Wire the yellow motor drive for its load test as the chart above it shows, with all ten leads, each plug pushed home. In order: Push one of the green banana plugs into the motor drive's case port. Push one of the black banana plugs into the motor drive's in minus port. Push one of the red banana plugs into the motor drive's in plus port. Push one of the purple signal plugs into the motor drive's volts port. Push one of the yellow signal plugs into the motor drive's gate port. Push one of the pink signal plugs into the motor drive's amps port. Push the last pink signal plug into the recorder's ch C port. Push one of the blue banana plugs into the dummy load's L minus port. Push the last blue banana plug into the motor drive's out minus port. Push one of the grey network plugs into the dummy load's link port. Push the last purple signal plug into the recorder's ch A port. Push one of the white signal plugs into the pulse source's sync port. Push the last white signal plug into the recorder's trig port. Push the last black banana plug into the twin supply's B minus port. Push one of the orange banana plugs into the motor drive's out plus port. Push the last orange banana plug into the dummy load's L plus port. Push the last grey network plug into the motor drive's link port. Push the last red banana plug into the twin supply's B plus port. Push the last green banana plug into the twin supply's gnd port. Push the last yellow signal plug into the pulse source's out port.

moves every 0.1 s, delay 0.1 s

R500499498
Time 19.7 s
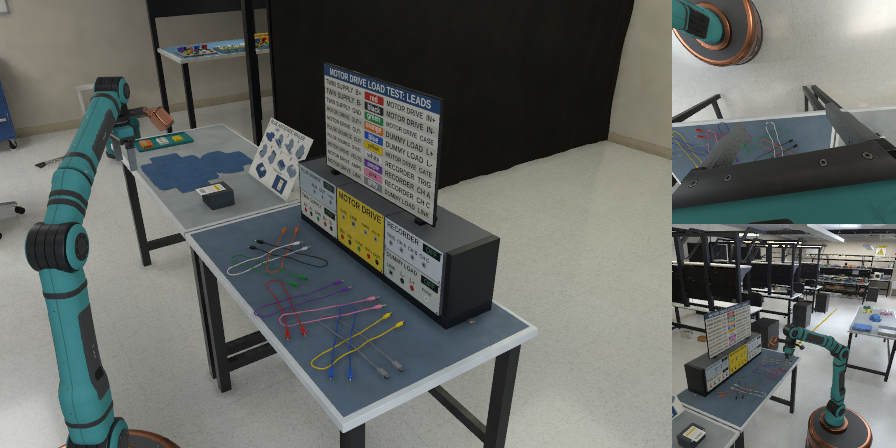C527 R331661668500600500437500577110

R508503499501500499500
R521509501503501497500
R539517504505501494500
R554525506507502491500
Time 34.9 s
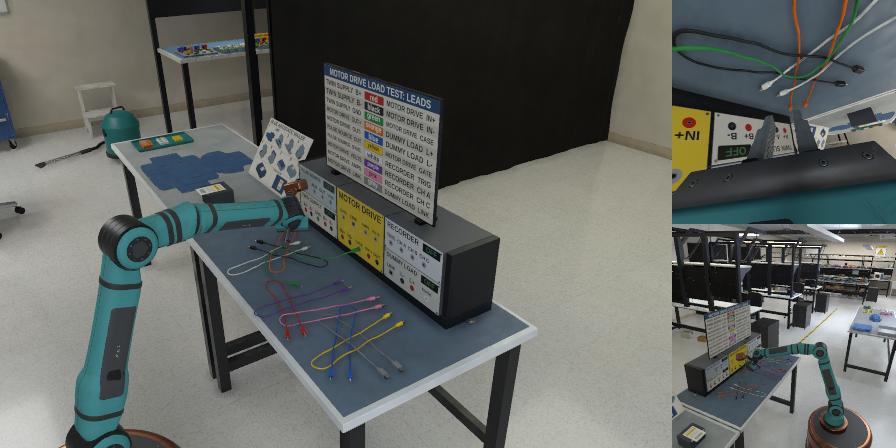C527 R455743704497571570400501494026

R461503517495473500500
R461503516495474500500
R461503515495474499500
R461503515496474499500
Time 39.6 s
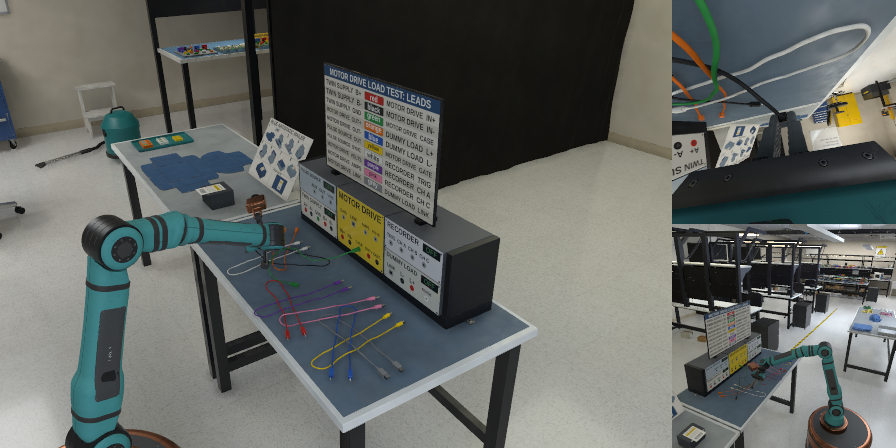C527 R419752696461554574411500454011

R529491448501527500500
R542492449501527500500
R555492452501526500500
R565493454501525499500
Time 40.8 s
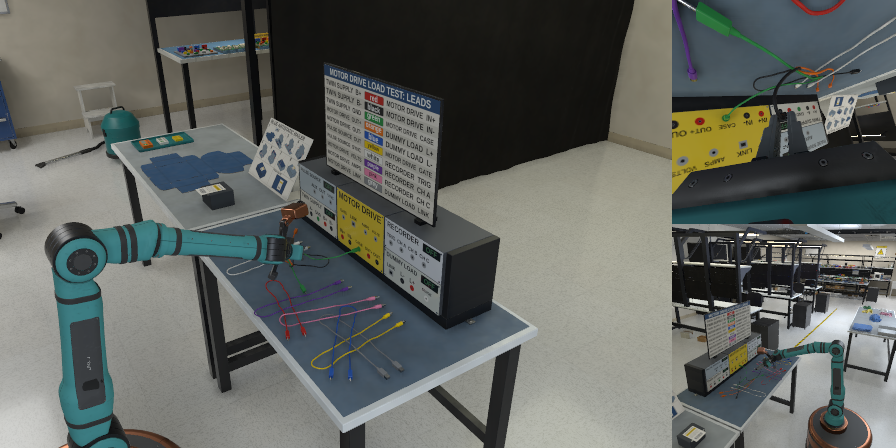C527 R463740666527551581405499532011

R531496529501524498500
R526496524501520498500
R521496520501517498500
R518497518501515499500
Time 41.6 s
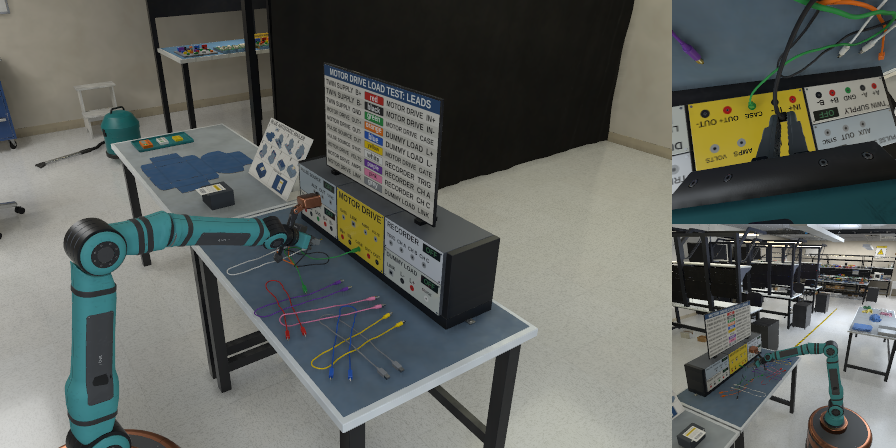C527 R479739679558550564426500567011

R510498509501508499500
R510498509501508499500
R510500509500509499500
R512505509500509499500
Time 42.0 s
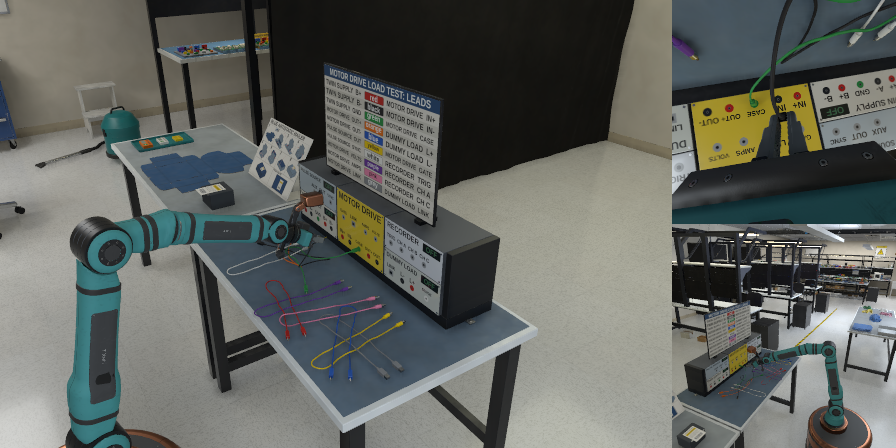C527 R482738682564549560432500573011

R513510510501510499500
R514514511501510499500
R514516512501511499500
R518519514501510499500
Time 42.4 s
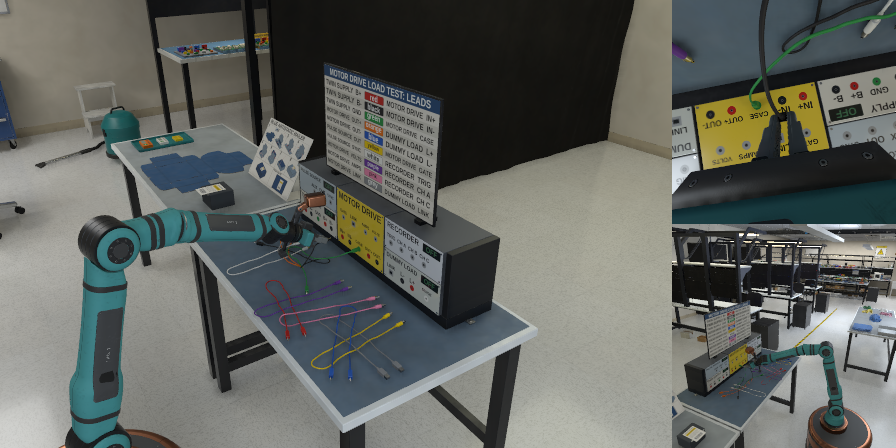C527 R486741686569549553439500579011

R526524517501508499500
R533525520
R534520520500503499500
R530512517
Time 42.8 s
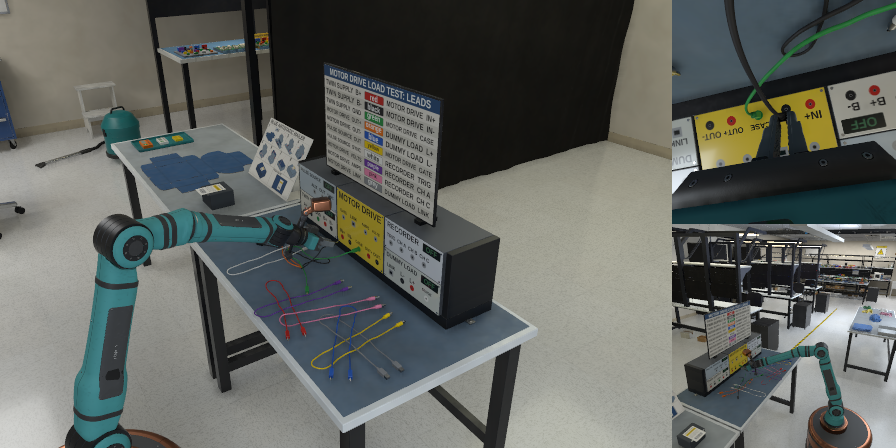C527 R491747690574548548446500584011

R522504513
R517500509
R513498507
R511498505
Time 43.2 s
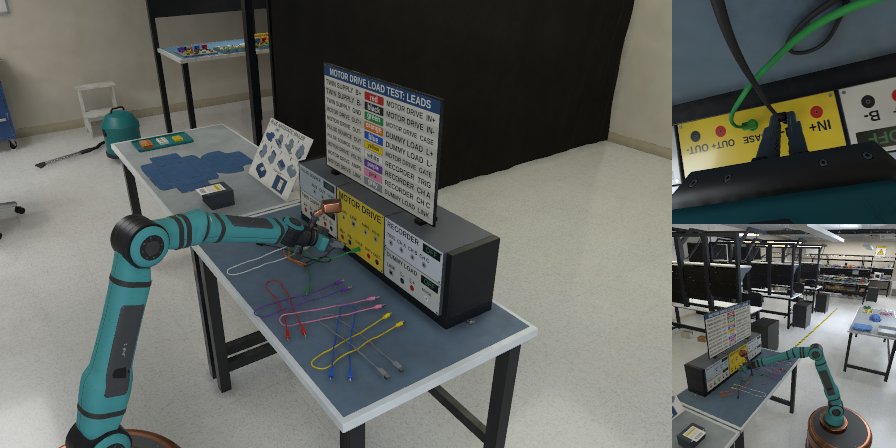C527 R500752696575548546448500585011

R507499504
hold
hold
hold
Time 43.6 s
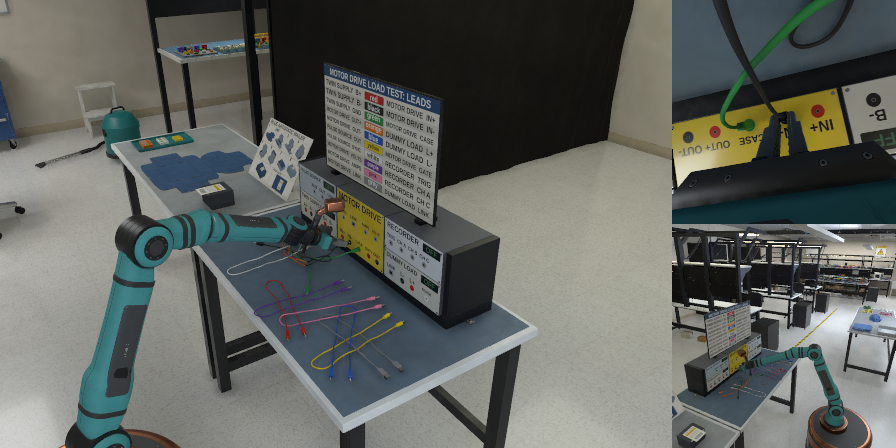C527 R503751697575548546448500585011

hold
hold
R504499501
R506499503
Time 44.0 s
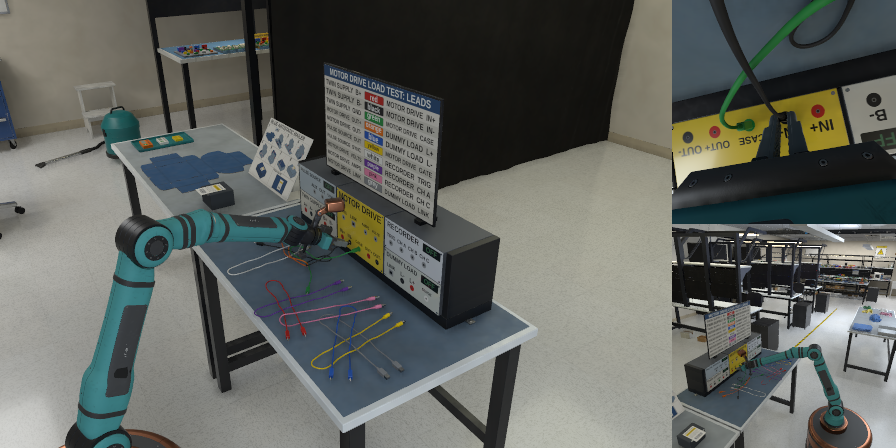C527 R503751697575548546448500585011

R509499504
R511500505
R510500505
hold
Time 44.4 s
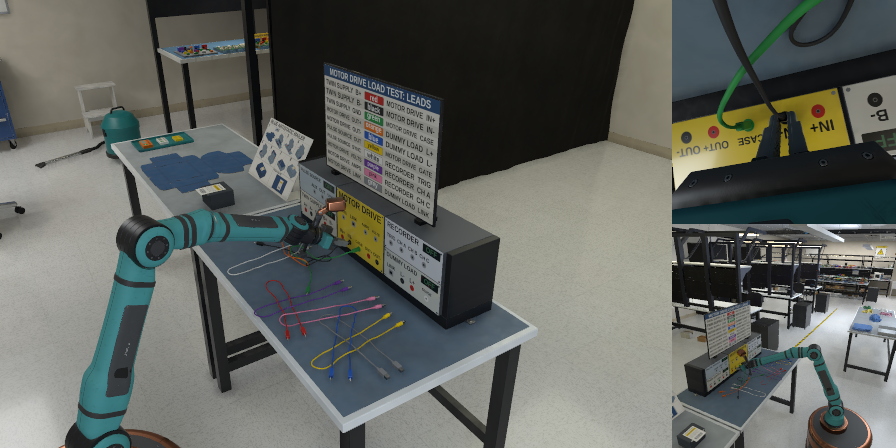C527 R503751698575548546448500585011

hold
hold
hold
R503499500
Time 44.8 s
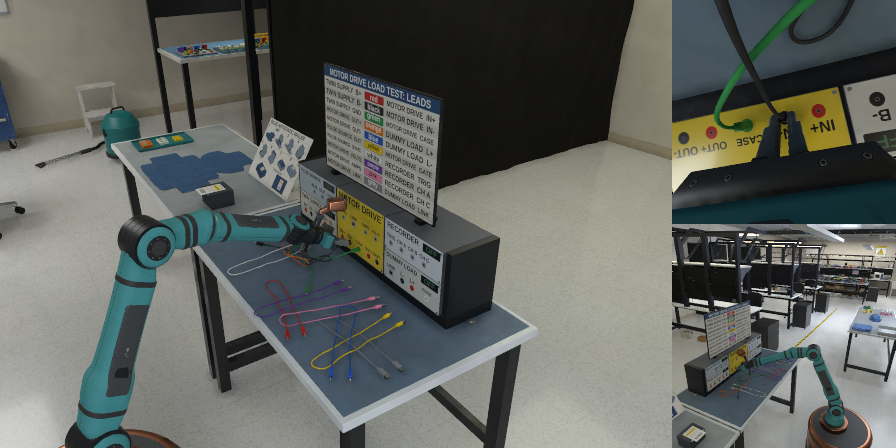C527 R504751698575548546448500585011

R500499499501500500510
R499499498
hold
hold
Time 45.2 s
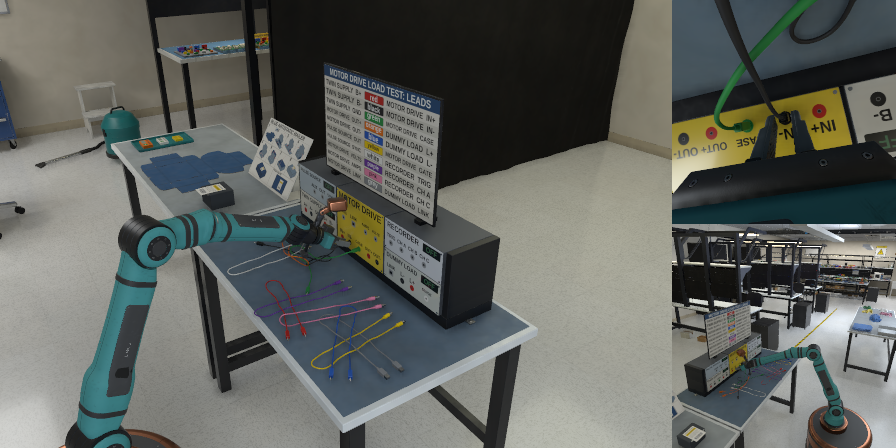C527 R505752698575548546448500585021

R498496498500500499500
R499497499
R499497500
hold
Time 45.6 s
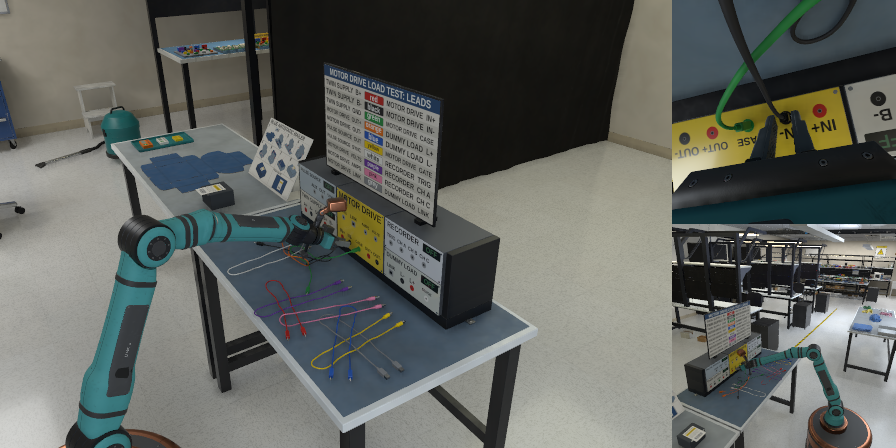C527 R504752698575548546448500585021

hold
R500498499500500500479
hold
hold
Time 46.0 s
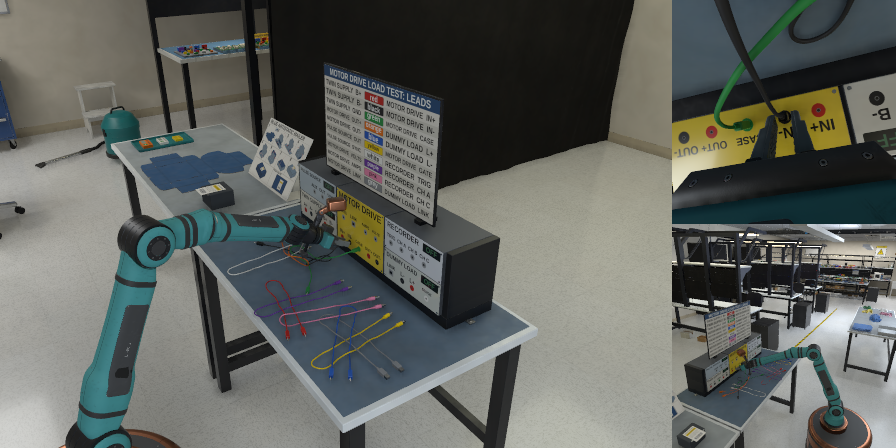C527 R504751698575548546448500585012

hold
hold
R503499501
R505500502
R507500503
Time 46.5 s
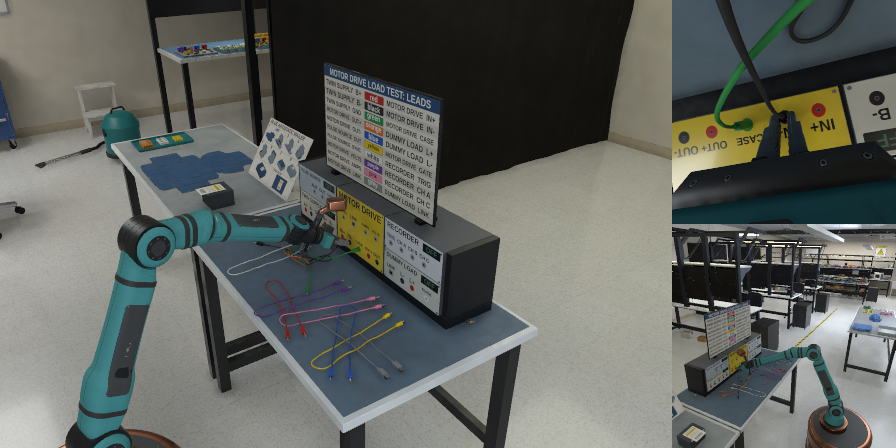C527 R504751698575548546448500585011

R508500504
hold
hold
hold
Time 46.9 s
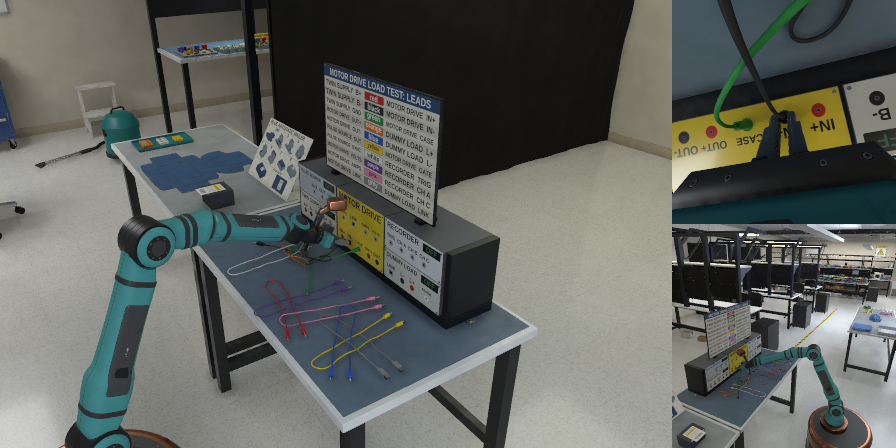C527 R504751698574549546448500585011

R504500501
R501499500501500499515
R500499499
hold
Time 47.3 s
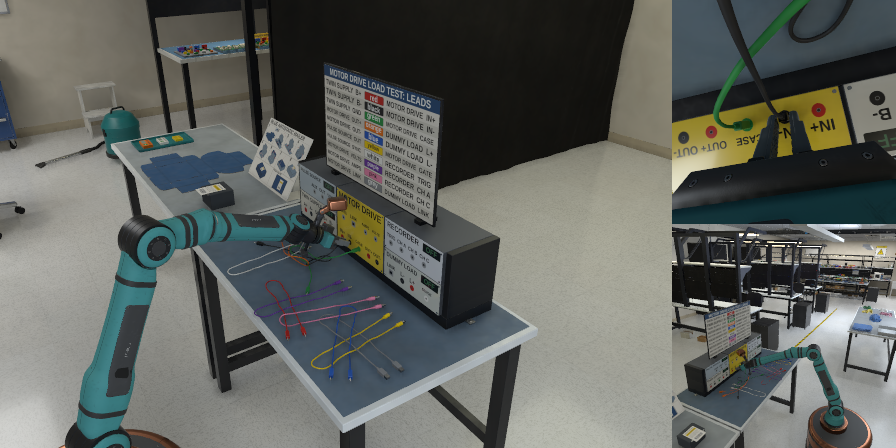C527 R505751699574549546448500585026

hold
R496494497
R490488494
R482478487500501500500
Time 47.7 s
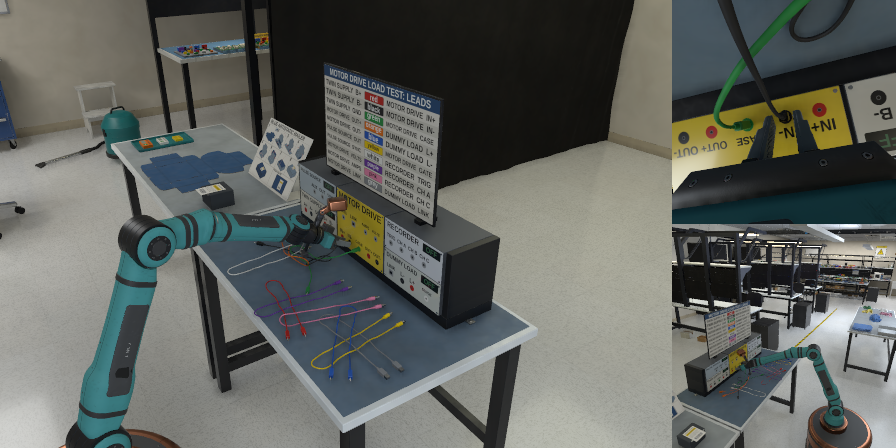C527 R505751698575548546448500585026

R471469474500505501500
R465466462499510502500
R468476454498516503500
R474488450498521505500
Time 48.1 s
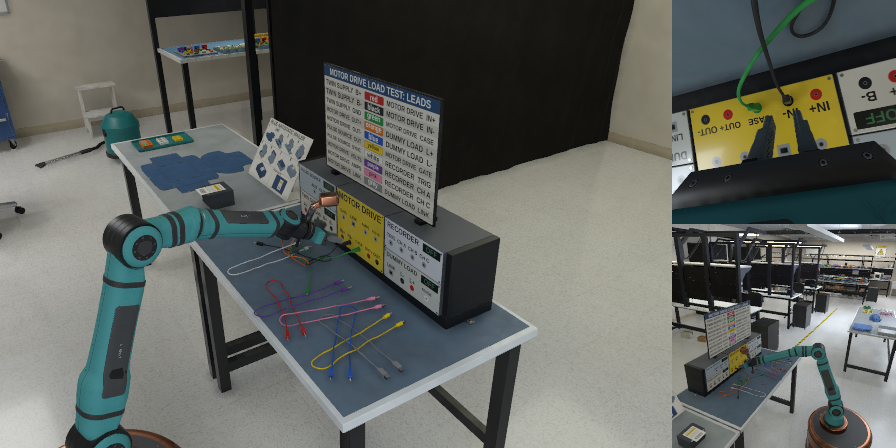C527 R496743691577549542453500588026

R480499449498525506500
R483503449498526506500
R484505448498527506500
R484505448498527506500
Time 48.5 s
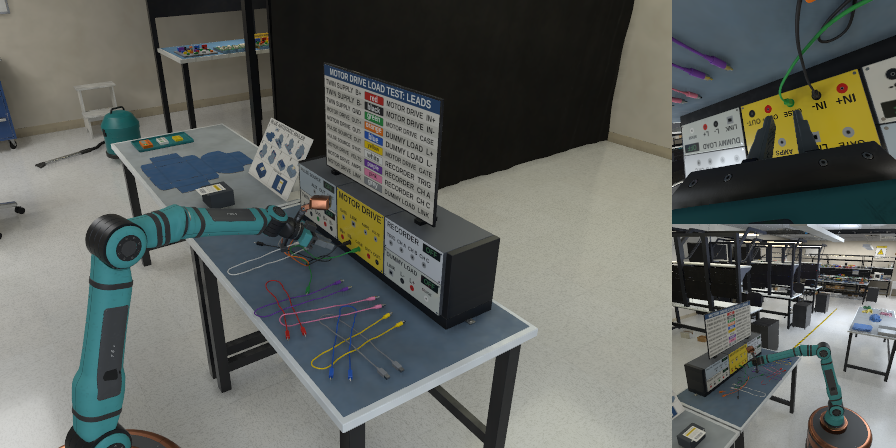C527 R490742676581554522475499597026

R483505448499528507500
R482506449499528507500
R482506449500528507500
R481505449500528507500
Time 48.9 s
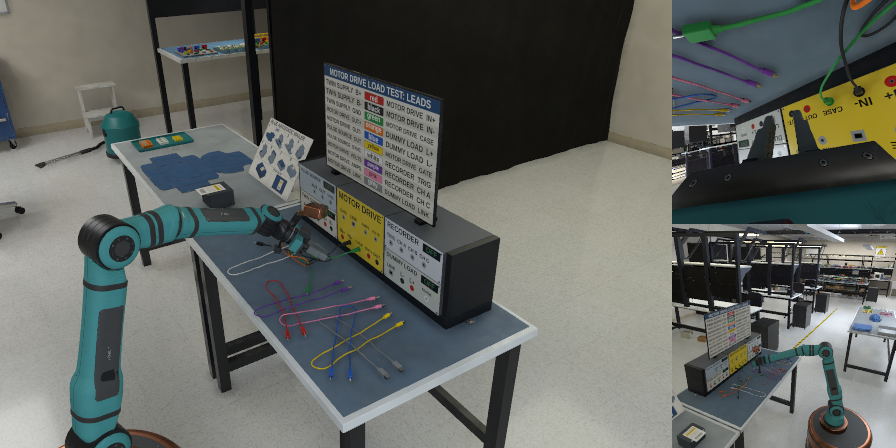C527 R486744660580559498503499600026

R481505449500527506500
R481505449501527507500
R481506450501527506500
R481506450502528507500
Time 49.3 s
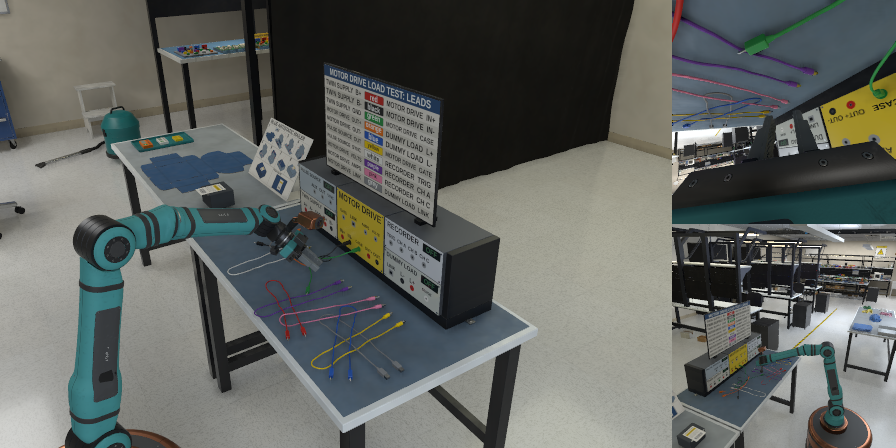C527 R480746645573565478530499595026

R480506450502528506500
R480505450502528506500
R480505451503527506500
R479505451503527506500
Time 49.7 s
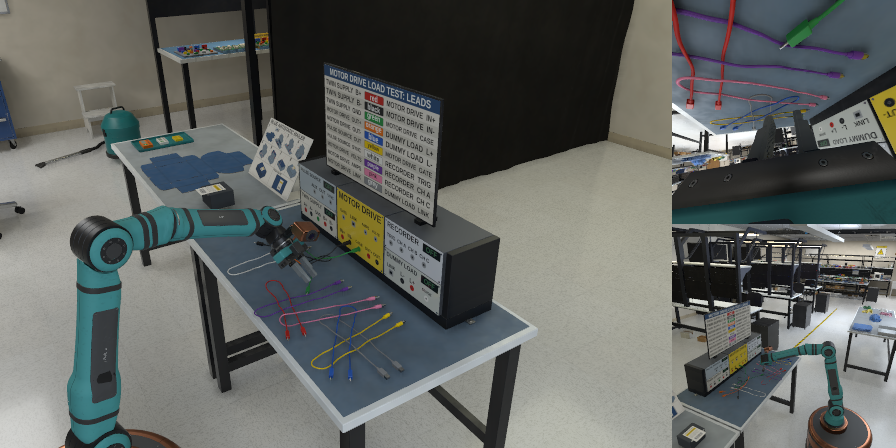C527 R476747632562569462553499585026

R479505452504527505500
R479505452504528505500
R479505453504528505500
R479506453505528505500
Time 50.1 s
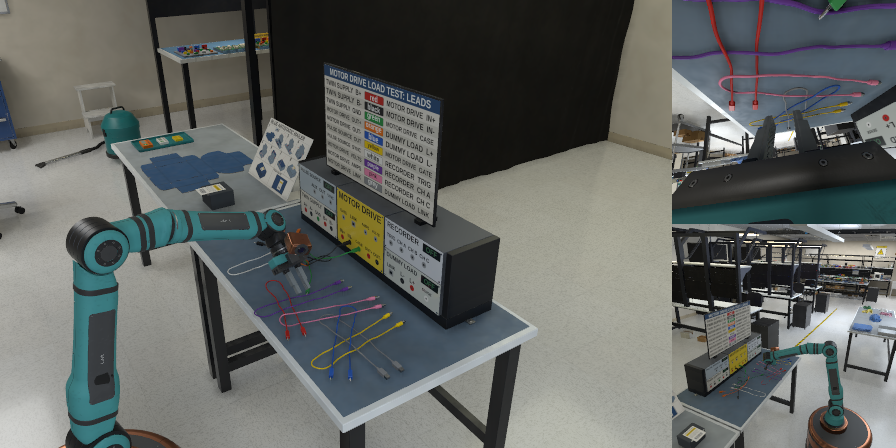C527 R469749616544574449577499564026

R479506453505527504500
R479505454505527503500
R480505456505526503500
R481504459505525503500
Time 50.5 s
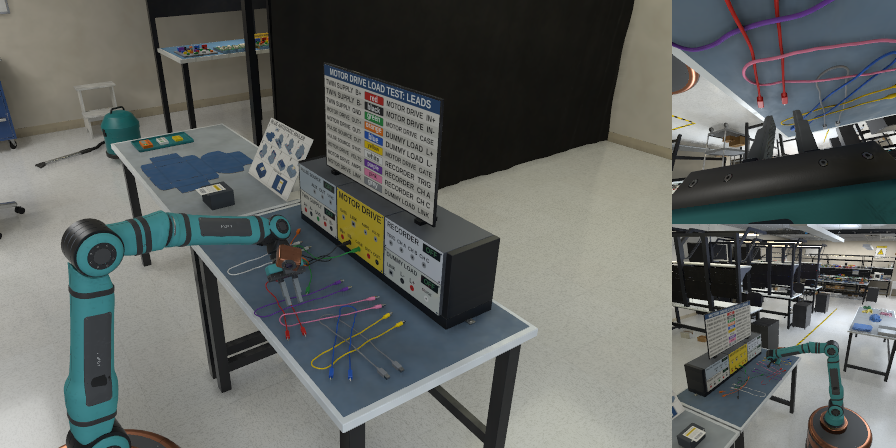C527 R464751604528578444590499543026

R484504466504521502500
R487502473503516501500
R492501483502510501500
hold
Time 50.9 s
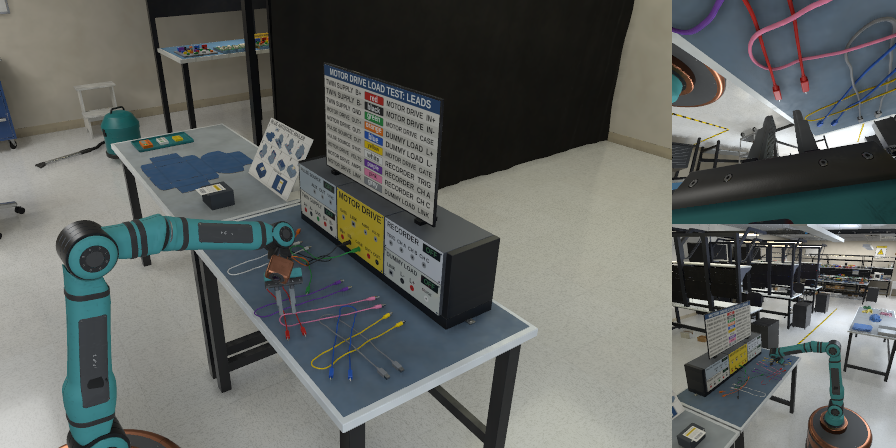C527 R459753592513582444598499521026

hold
hold
hold
R499503498495501499500
R499508497490501498500
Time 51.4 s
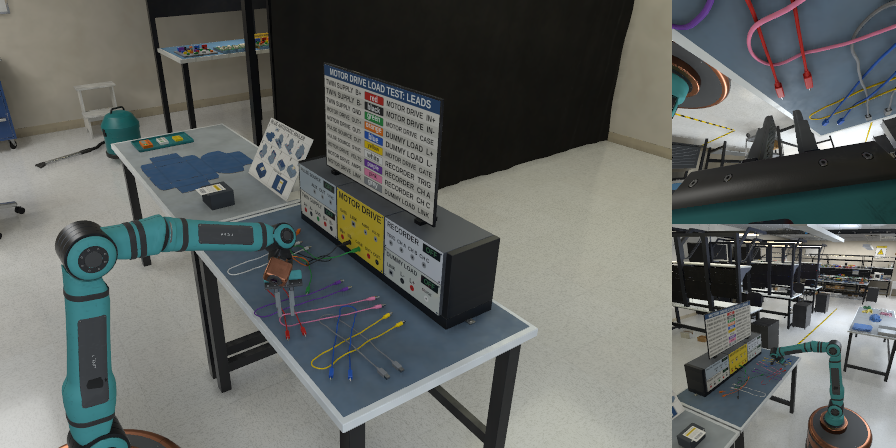C527 R458753590510582444599500517026

R499514497484501498500
R499518496480501497500
R499521496478502497500
R499523495478502497500
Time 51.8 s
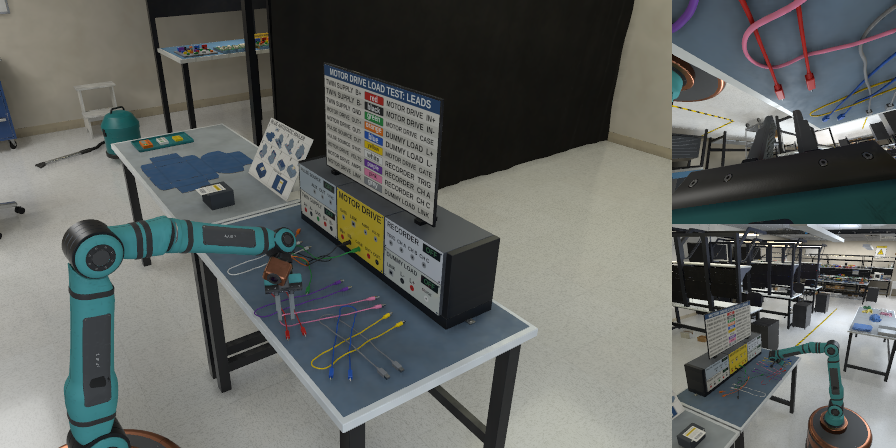C527 R458757589511574434599500516026

R499525497483501498500
R499525498489501498500
R499518498494500499500
R499511499
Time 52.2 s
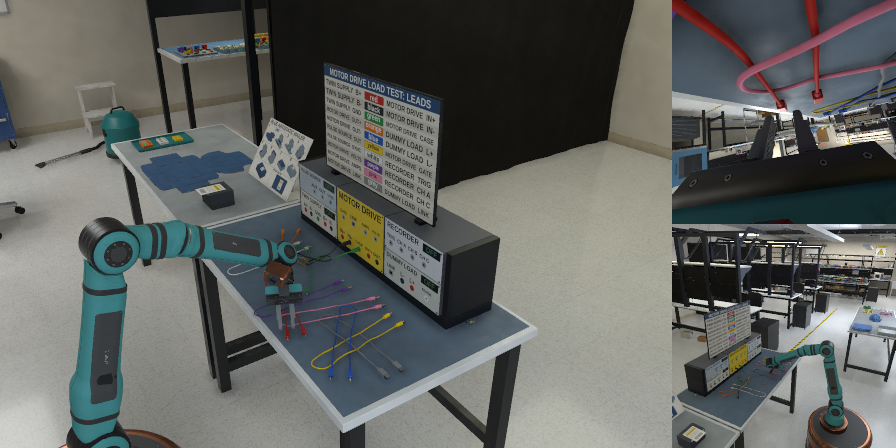C527 R458764588511559420599500514026

hold
R499501500500500500474
hold
hold
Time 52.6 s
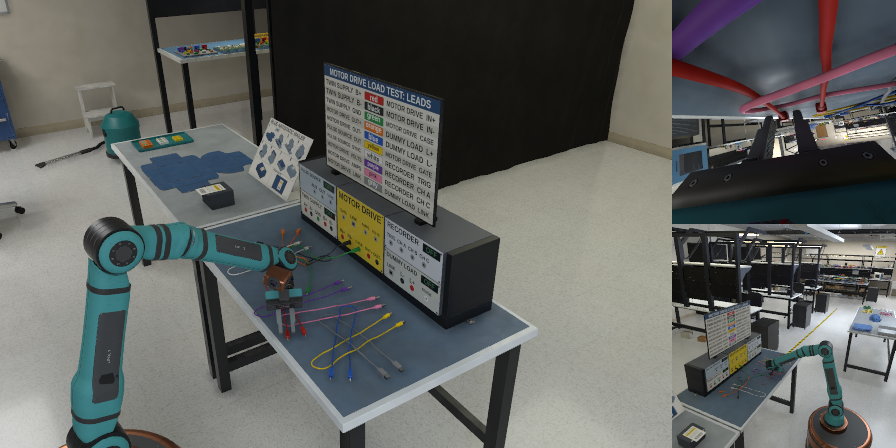C527 R458767588512557419599500514025

hold
hold
hold
hold
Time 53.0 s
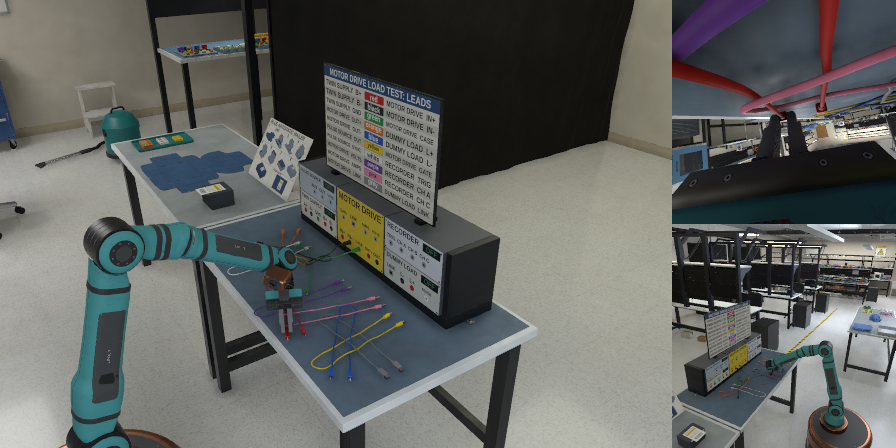C527 R458767588511557419599500514011

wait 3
R499486500
R500470500500499500500
R500450501500496500500
R500436502500491500500
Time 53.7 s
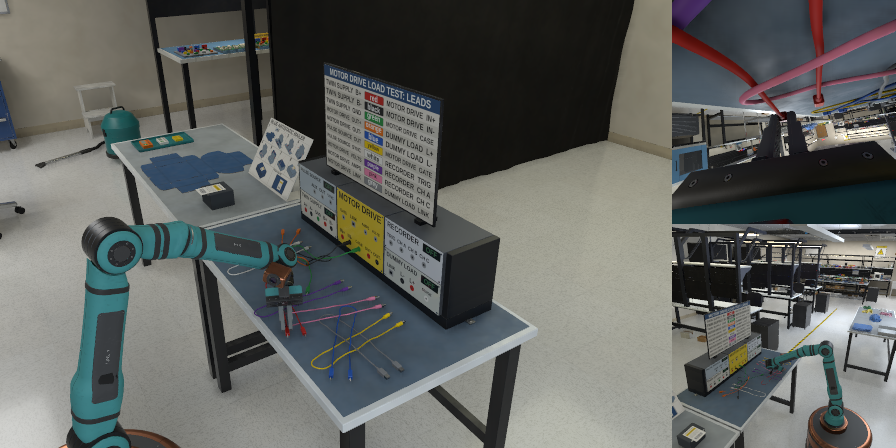C527 R458765589512557419599500514011

R501427505499485499500
R501423507499480499500
R502421508498477499500
R502421509498476499500
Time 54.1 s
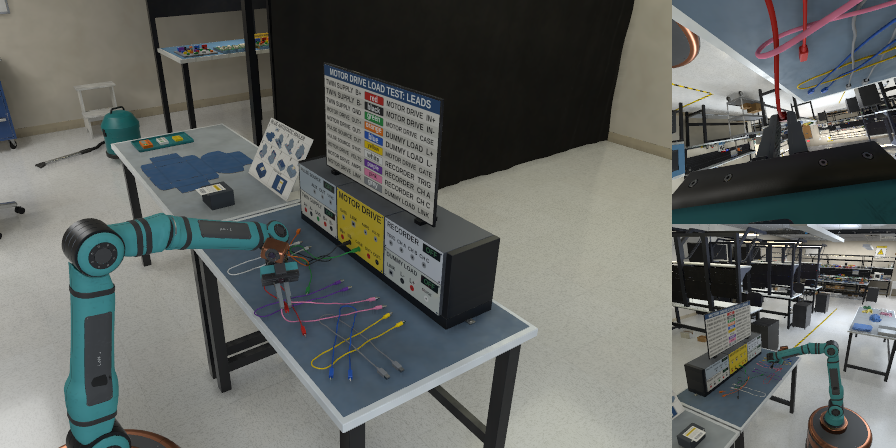C527 R458742590524557421596500529011

R502421510498475499500
R502421510498474498500
R502421510499474498500
R502421511499474498500
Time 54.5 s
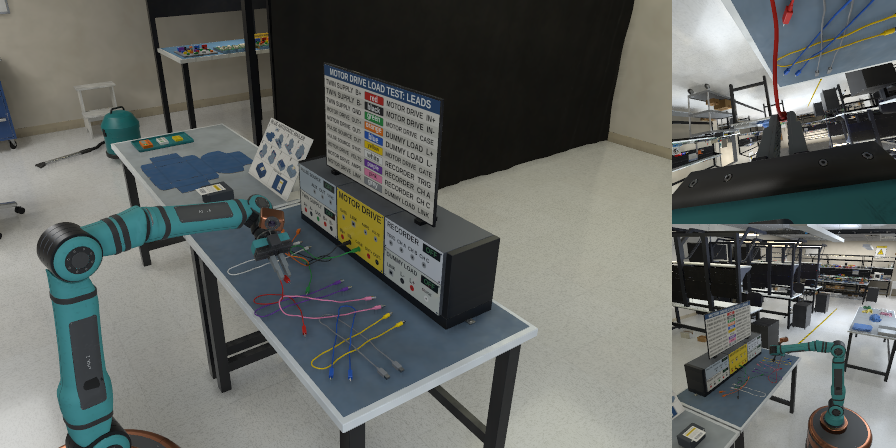C527 R459718593544555429585501553011

R501421513499474498500
R500422514499474498500
R498422516499475497500
R497422518499475497500
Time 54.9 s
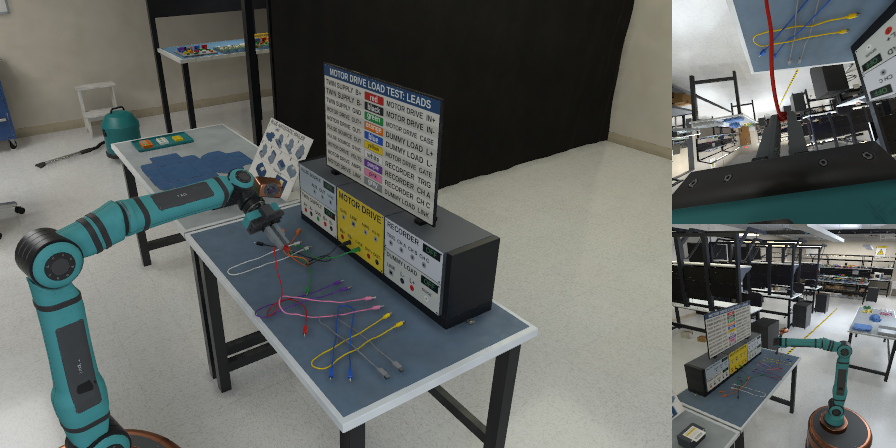C527 R460695598562554443568501574011

R495423520499475497500
R494423521499475497500
R493423522499475497500
R492423524499475496500
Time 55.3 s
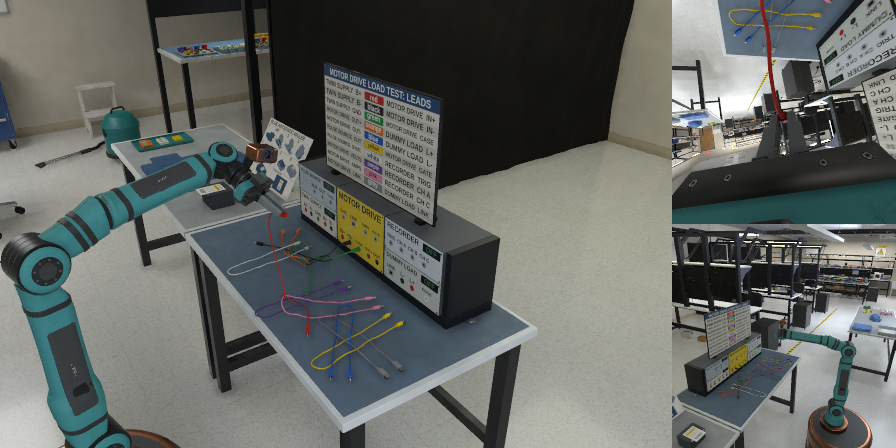C527 R458671604576552460547500588011

R492424525499475496500
R491424525500475496500
R491424525500475497500
R490423525501475497500
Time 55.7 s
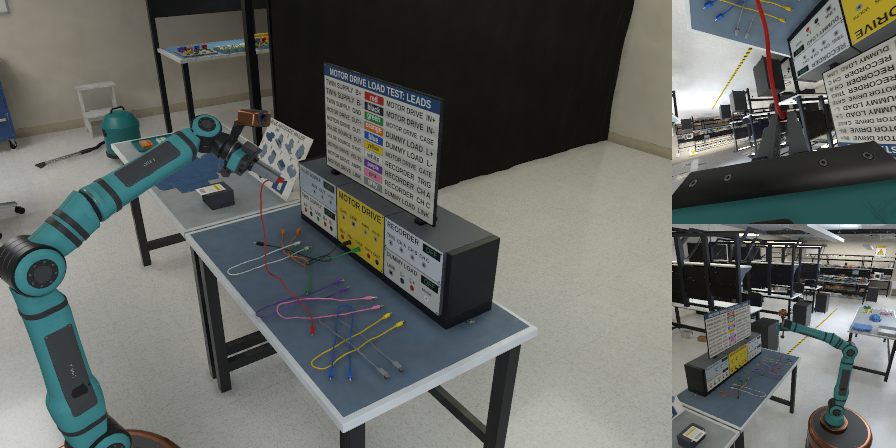C527 R456649611585549480522501597011

R490423526501475496500
R490424526501476496500
R489424526501476496500
R489424526501476496500
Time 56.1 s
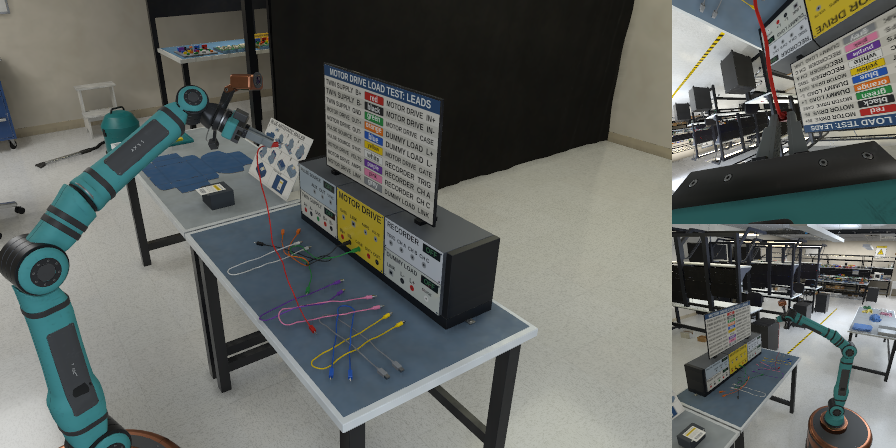C527 R453626619589546502497500600011

R489427525501476497500
R490431523501477497500
R491442519501481497500
R493455515502485498500
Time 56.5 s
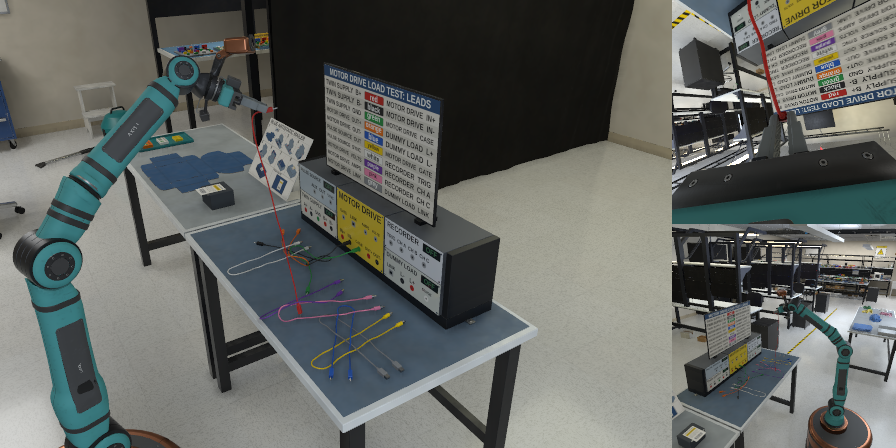C527 R450604627586544524473500596011

R495471509
R497485505501495499500
hold
R499497500
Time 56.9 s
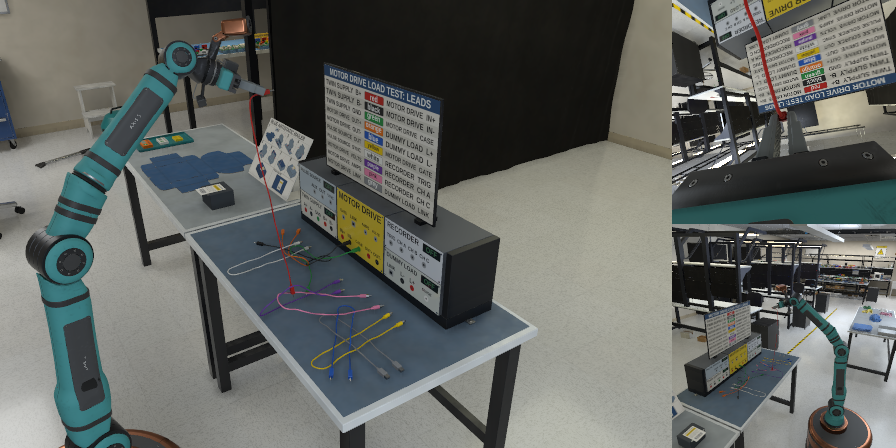C527 R448595630584543533464500593011

hold
hold
hold
hold
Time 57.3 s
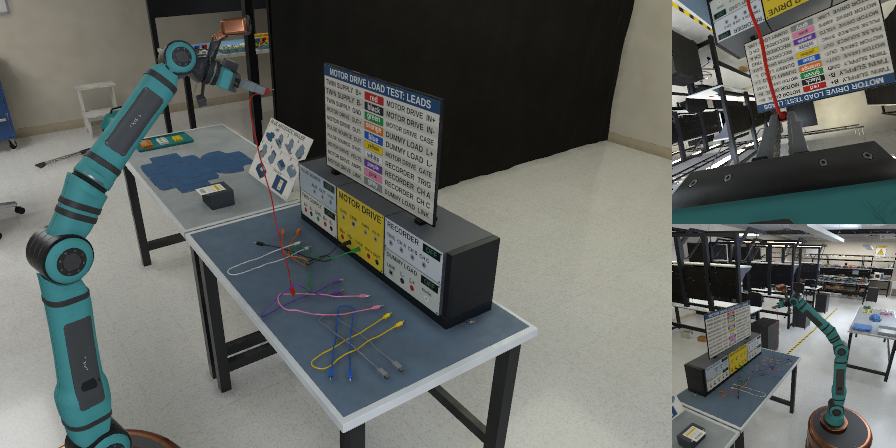C527 R448595630584542533463500593011

hold
hold
hold
hold
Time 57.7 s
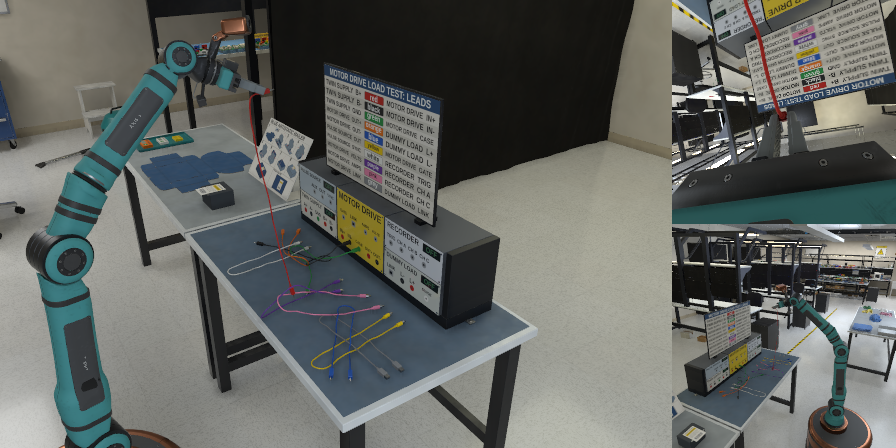C527 R448595630584542533463500593011

hold
hold
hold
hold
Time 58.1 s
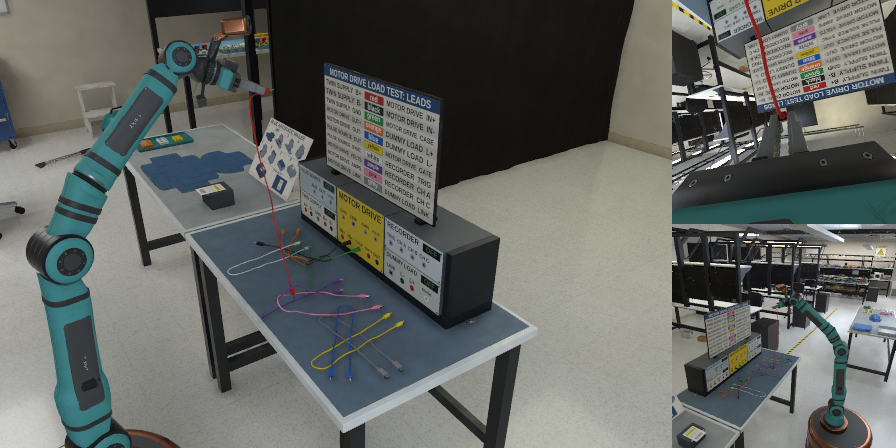C527 R448595630584542533463500593011

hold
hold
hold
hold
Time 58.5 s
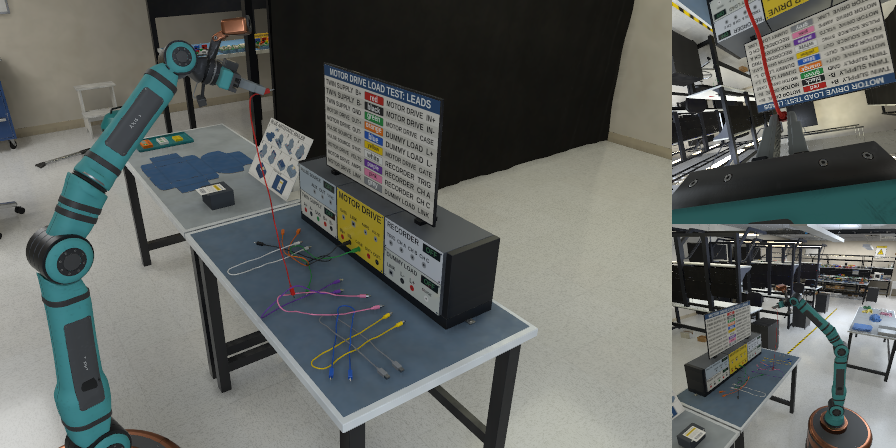C527 R448595630584542533463500593011

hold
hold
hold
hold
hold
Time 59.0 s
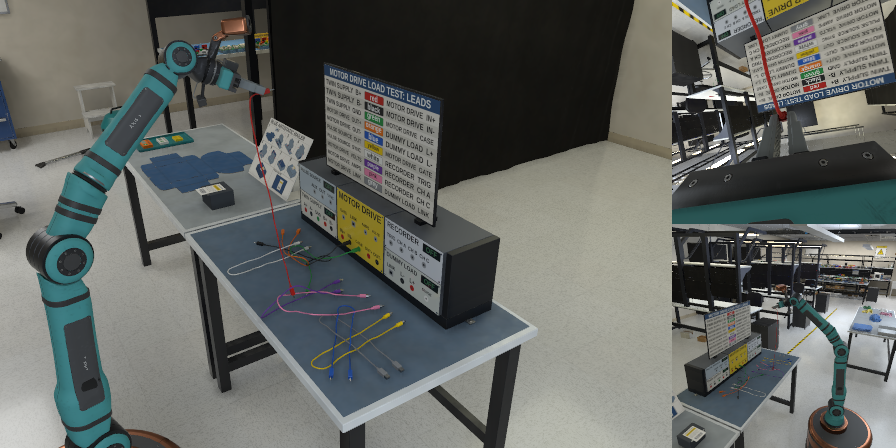C527 R448595630584542533463500593011

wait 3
R496487506501498498500
R492473515502495496500
R487458524503493493500
R485450530504491492500
R485452528504491492500
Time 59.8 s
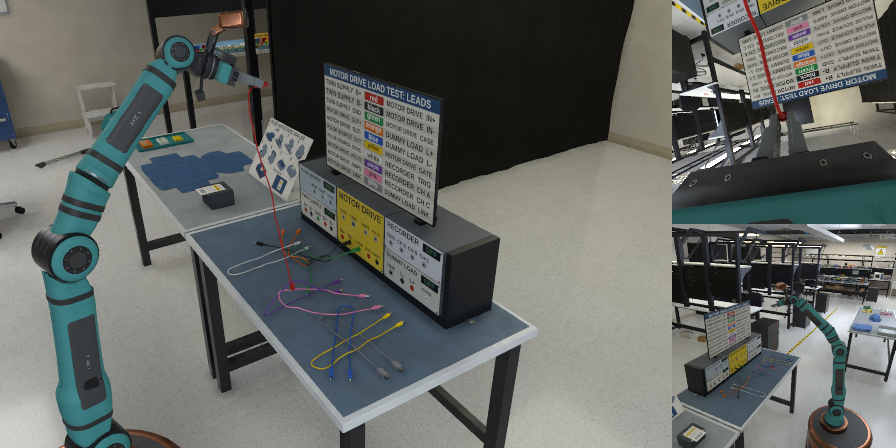C527 R447589633584539537460500592011

R487460523504493494500
R492474514503495495500
hold
hold
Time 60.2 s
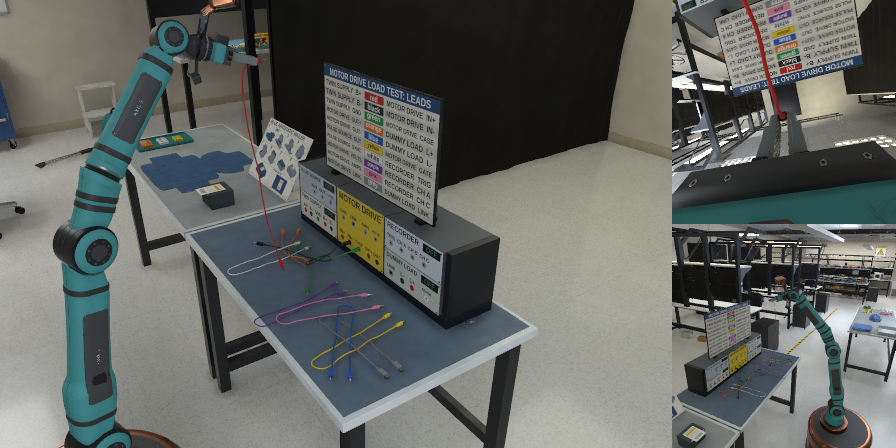C527 R443577641584532545453500588011

hold
R499498499500500500500
hold
hold
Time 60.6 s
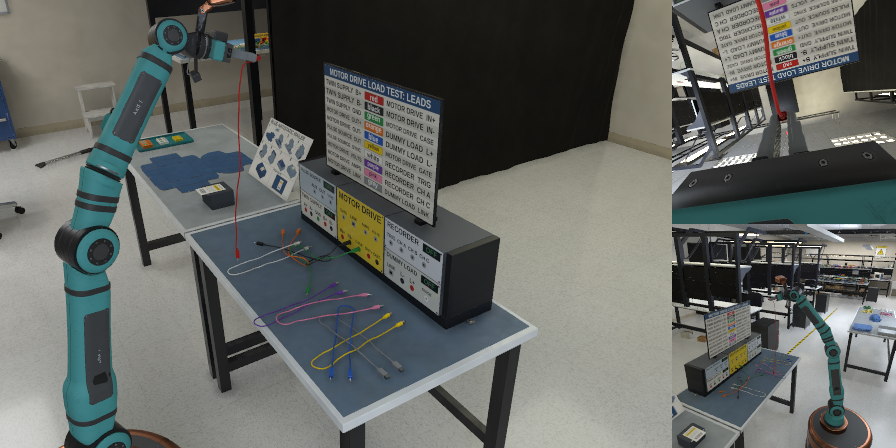C527 R443575642583530546452500588011

hold
hold
hold
R499499498
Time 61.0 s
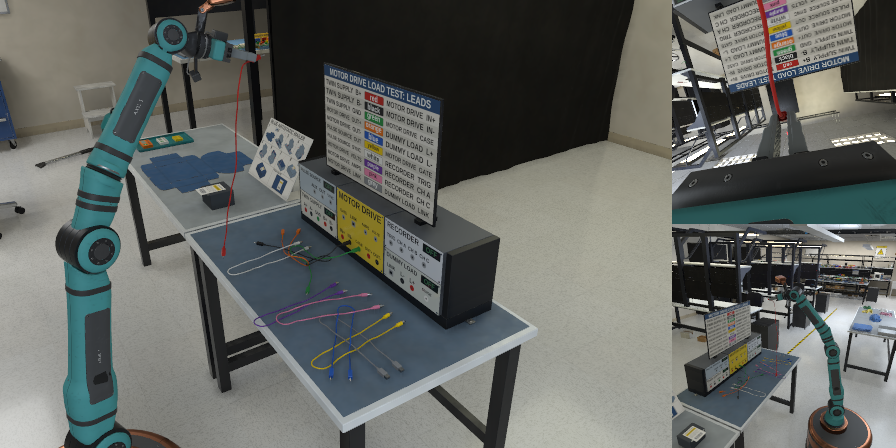C527 R443575642583531546452500588011

hold
hold
hold
hold
